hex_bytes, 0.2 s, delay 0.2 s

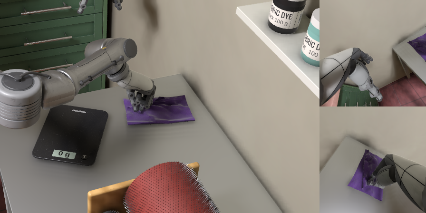R 32 1026 1173, 2 100 0, 100 -2 9, 0, tips 17 42 136, 18 57 136, 7 48 70, -11 46 62. L -108 843 1412, 0 100 0, -89 0 -45, 104, tips 9 10 133, 25 -112 135, 6 -113 135, -11 -113 131. Camera 1047, 6 65 75, 100 -9 0

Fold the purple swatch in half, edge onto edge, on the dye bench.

800800800800800800F5A7D970B81A7DA8FF8198007FF8597FF7F884A800800800800800800000800800800800800800800800800800800800
